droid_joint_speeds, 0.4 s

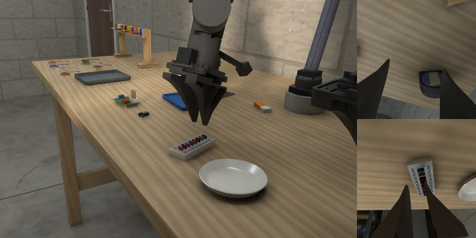R joints 43 22 93 49 101 35, 358 -33 52, 33 4 -94, -11 99 1, 23. L joints 1 27 73 82 89 -2, 398 293 116, -4 -2 -100, 5 100 -2, 75. Camera 772 351 260, -64 -69 -35, -74 68 2

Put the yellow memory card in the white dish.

[0.02, 0.03, 0.06, -0.20, 0.01, 0.00, 0.69, 0.00, 0.00, 0.00, 0.00, 0.00, 0.00, 0.00]
